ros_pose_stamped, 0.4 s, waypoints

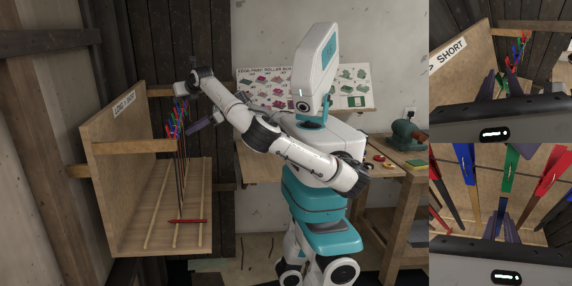R 513 -215 1247, 86 -8 -50, -9 -100 0, 17. L 536 -224 1387, 33 -82 -47, -92 -38 2, 29. Base. Camera 499 900 1658, -8 -92 -39, -99 11 -5
right_pose: {position: {x: 0.5131, y: -0.2154, z: 1.2465}, orientation: {x: 0.865, y: -0.039, z: 0.500, w: 0.024}}
right_gripper: {position: 0.0169}
left_pose: {position: {x: 0.5360, y: -0.2236, z: 1.3874}, orientation: {x: 0.714, y: -0.473, z: 0.425, w: 0.293}}
left_gripper: {position: 0.0293}
base: {forward: 0.0000, left: 0.0000, turn_left: 0.000}

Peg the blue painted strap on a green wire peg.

right_pose: {position: {x: 0.5171, y: -0.2159, z: 1.2745}, orientation: {x: 0.865, y: -0.039, z: 0.500, w: 0.024}}
right_gripper: {position: 0.0000}
left_pose: {position: {x: 0.5393, y: -0.2240, z: 1.3871}, orientation: {x: 0.711, y: -0.481, z: 0.426, w: 0.287}}
left_gripper: {position: 0.0116}
